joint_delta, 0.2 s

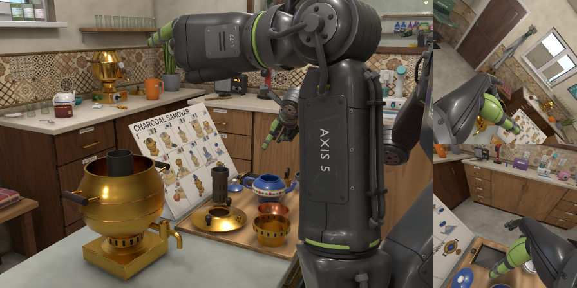R joints 11 38 5 103 -3 -96 102, 465 -528 923, 45 -8 -89, -18 -98 0, 96, tips 15 -12 123, 24 105 124, 6 106 125, -10 41 66, -21 39 60. L joints 33 26 12 141 49 -86 96, 448 185 1267, 48 -87 -12, -87 -48 4, 72, tips 15 12 123, 15 -106 124, 6 -43 74, -10 -40 67, -21 -39 60. Torso joints 461. Base. Camera 250 688 1279, 30 -91 -28, -95 -32 0

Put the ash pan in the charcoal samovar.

R495495497492495511504500t500502501i500498500m500498500r500500500l500500500 L499506496481512508478499t500498501i500501501m500500501r500500500l500500501 B500500500
